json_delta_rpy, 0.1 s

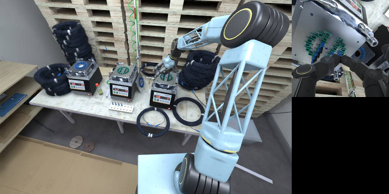R 829 5 353, 23 19 -96, -25 96 13, 0, tips 0 -12 175, 30 94 176, 0 10 178, -30 94 177. Base. Head -2 50. Camera 18 200 989, 65 -2 -76, -4 -100 0

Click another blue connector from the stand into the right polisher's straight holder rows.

{"arm": {"position": {"x": 2.2, "y": -2.1, "z": -2.5}}}
